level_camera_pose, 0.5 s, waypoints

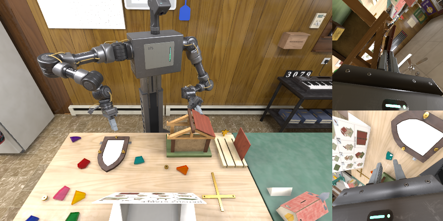R -287 629 632, 23 91 -34, -59 41 69, 31. L 236 651 796, 24 13 -96, 50 -87 1, 5. Base. Camera 882, 1 62 79, 100 -1 0
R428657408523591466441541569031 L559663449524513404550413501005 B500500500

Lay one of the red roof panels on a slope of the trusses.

L559664449524513404550413501000
